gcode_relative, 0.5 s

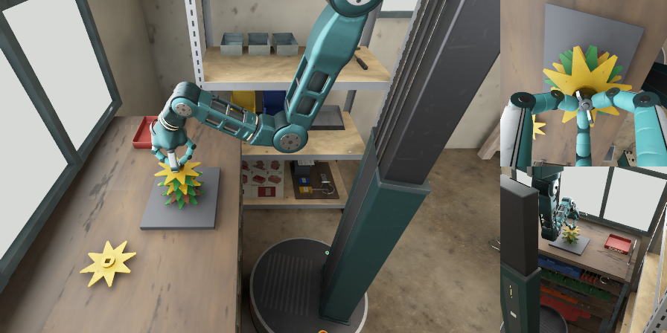R 473 80 957, 1 0 -100, -100 7 0, 14, tips 0 -16 135, 18 10 138, -8 5 138. Base. Camera 118 628 1518, 17 -72 -67, -97 -23 0

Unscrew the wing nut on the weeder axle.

G91 G1 X11.2 Y18.8 Z35.4 A-0.1 B0.0 C-2.3 S31.9
M100 (thumb) 0.0 -7.5 1.4
M100 (index) 4.8 2.9 -0.2
M100 (middle) -12.9 7.2 -0.8
